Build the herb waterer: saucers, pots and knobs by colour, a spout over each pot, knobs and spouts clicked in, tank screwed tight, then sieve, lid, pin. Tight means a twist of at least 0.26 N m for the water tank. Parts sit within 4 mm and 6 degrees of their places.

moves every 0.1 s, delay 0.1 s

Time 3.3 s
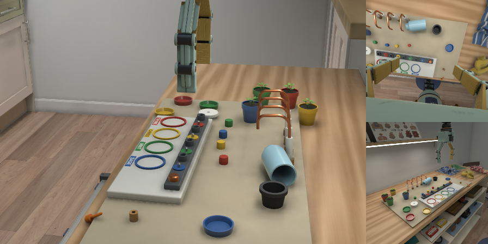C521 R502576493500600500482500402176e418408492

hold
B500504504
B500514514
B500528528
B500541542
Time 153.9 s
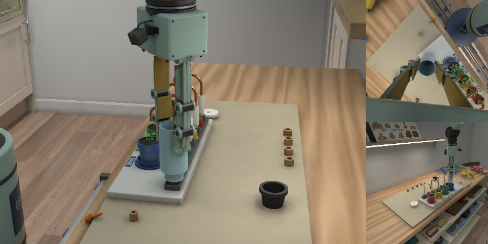C521 R491603487500600500455500589054e414435521

R500499501501542501500
R500499500501534501500
R500499500501524501500
R500499500501513500500
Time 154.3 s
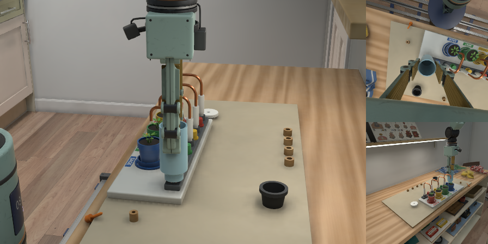C521 R491603487499600500515500599054e415436521

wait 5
R500498500
hold
hold
R500498500501499500512
R500498500501498500500
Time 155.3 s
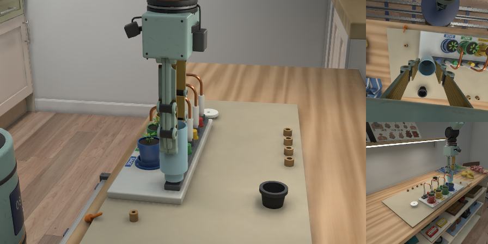C521 R491603487499600500522500597054e414436521

R500498500501492500500
R500499500501483500500
R500500500501472500500
R500500500501463500500
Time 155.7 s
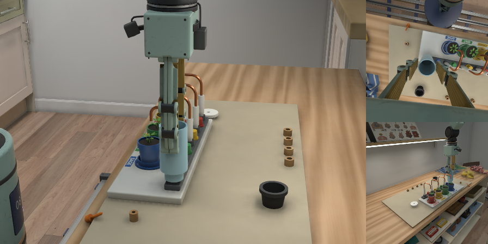C521 R491603487499600501510500599066e414435521

R500500500501458499500
R500501500500457499500
R499500500500457499500
R500500500500457500500
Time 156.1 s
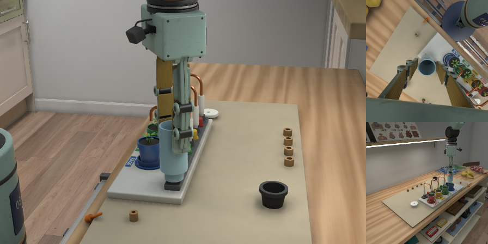C521 R491603487500600501448499585066e414435521

R500500500500457500500
R500500500500457500500
R500500500500457500500
R500500500501457500500
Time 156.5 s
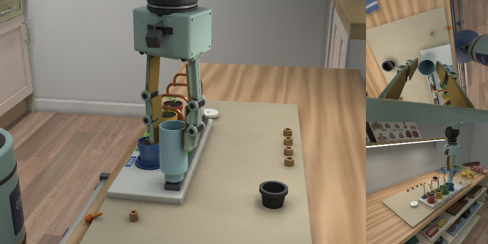C521 R491603487499600501408499538066e414435521

R500500500501458500500
R500499500501458499500
R500500500500457499500
R500500500500457499500
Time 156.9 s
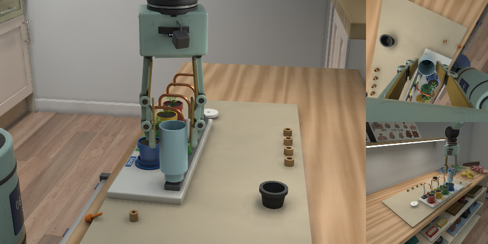C521 R491603487499600501403500478066e414435521

R500500500500458500500
R500500500500458500500
R500500500500457500500
R500500500500457499500
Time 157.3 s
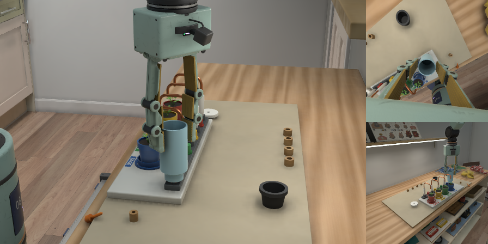C521 R491603487499600501434500425066e414436521

R500500500501457499500
R500500500501458500500
R500500500500458500500
R500500500500457500500
